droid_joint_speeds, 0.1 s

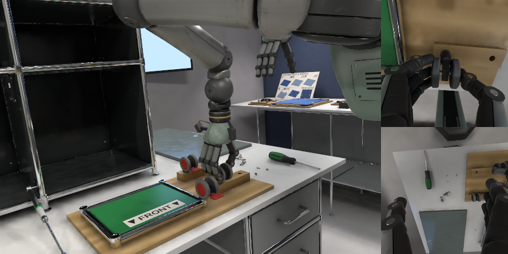R joints -39 146 63 115 -76 39 76, 455 -170 345, 0 0 -100, 0 100 0, 126, tips 0 -75 145, 23 74 147, 0 74 147, -23 74 147. L joints 104 23 -118 111 -65 1 -93, 475 92 81, 6 0 -100, 0 -100 0, 35, tips 0 28 144, 23 -24 147, 0 -24 147, -23 -24 147. Torso joints 829. Base. Camera -124 651 371, 78 -60 -19, -62 -78 -9

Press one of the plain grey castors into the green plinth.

[0.00, 0.00, 0.00, 0.00, 0.00, 0.00, 0.00, 0.00, 0.000, 0.000, 0.000, 0.000, 0.000, 0.000, 0.000, 0.000, 0.000, 0.000, 0.000, 0.000, 0.16, 0.04, 0.11, 0.08, -0.11, 0.16, 0.05, 0.84, 0.000, 0.000, 0.000, 0.000, 0.000, 0.000, 0.000, 0.000, 0.000, 0.000, 0.000, 0.000, 0.000, 0.000, 0.000, 0.00]
